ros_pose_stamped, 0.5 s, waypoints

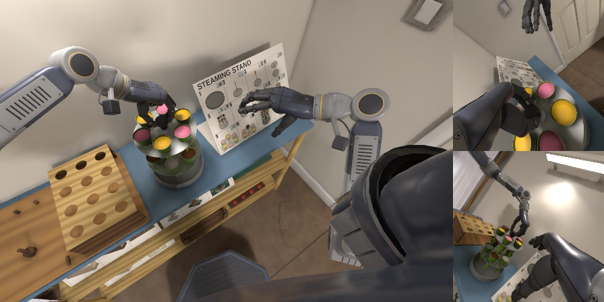R 410 -231 313, 35 45 -82, 50 65 57, 96, tips 15 -12 123, 21 106 124, 4 106 125, -13 107 122, -28 104 102. L 545 14 274, 1 -1 -100, -18 98 -1, 27, tips 20 -26 124, 24 -68 125, 5 -68 125, -10 -43 56, -22 -41 50. Base. Camera 100 -25 734, 51 -19 -84, -34 -94 0
right_pose: {position: {x: 0.4098, y: -0.2308, z: 0.3131}, orientation: {x: 0.309, y: 0.902, z: 0.284, w: 0.097}}
right_gripper: {position: 0.0960}
right_thumb: {thumb_x: 0.0149, thumb_y: -0.0120, thumb_z: 0.1231}
right_index: {index_x: 0.0211, index_y: 0.1057, index_z: 0.1242}
right_middle: {middle_x: 0.0040, middle_y: 0.1063, middle_z: 0.1253}
right_ring: {ring_x: -0.0125, ring_y: 0.1067, ring_z: 0.1216}
right_little: {little_x: -0.0281, little_y: 0.1044, little_z: 0.1022}
left_pose: {position: {x: 0.5445, y: 0.0142, z: 0.2745}, orientation: {x: -0.092, y: 0.996, z: -0.004, w: 0.002}}
left_gripper: {position: 0.0271}
left_thumb: {thumb_x: 0.0205, thumb_y: -0.0257, thumb_z: 0.1242}
left_index: {index_x: 0.0243, index_y: -0.0680, index_z: 0.1251}
left_middle: {middle_x: 0.0048, middle_y: -0.0675, middle_z: 0.1249}
left_ring: {ring_x: -0.0100, ring_y: -0.0429, ring_z: 0.0557}
left_little: {little_x: -0.0218, little_y: -0.0414, little_z: 0.0505}
base: {forward: 0.0000, left: 0.0000, turn_left: 0.000}

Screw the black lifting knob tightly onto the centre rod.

right_pose: {position: {x: 0.4096, y: -0.2305, z: 0.3132}, orientation: {x: 0.308, y: 0.903, z: 0.284, w: 0.097}}
left_pose: {position: {x: 0.5438, y: 0.0147, z: 0.2740}, orientation: {x: -0.086, y: 0.996, z: -0.002, w: 0.002}}
left_gripper: {position: 0.0329}
left_thumb: {thumb_x: 0.0200, thumb_y: -0.0219, thumb_z: 0.1243}
left_index: {index_x: 0.0244, index_y: -0.0718, index_z: 0.1255}
left_middle: {middle_x: 0.0047, middle_y: -0.0707, middle_z: 0.1250}
left_ring: {ring_x: -0.0104, ring_y: -0.0424, ring_z: 0.0562}
left_little: {little_x: -0.0211, little_y: -0.0406, little_z: 0.0511}
base: {forward: 0.0002, left: 0.0000, turn_left: 0.000}
